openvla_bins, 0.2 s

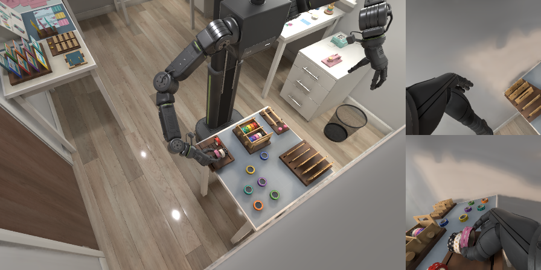R 64 94 1040, 75 -11 65, 51 73 -46, 23, tips 12 14 104, 12 63 105, 5 38 53, -9 36 47, -18 35 43. L 579 -205 790, -1 54 84, -53 -72 45, 81, tips 13 10 103, 18 -89 104, 3 -90 105, -11 -90 102, -24 -88 86. Base. Camera 986, 1 -54 -84

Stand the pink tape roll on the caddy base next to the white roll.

132 130 134 128 128 128 27 128 128 128 128 128 128 128 128 128 128 128 128 128 128 128 128 128 128 128 128 128 255 128 128 128 128 128 128 128 128 128 128 128 128 128 128 128 128 128 128
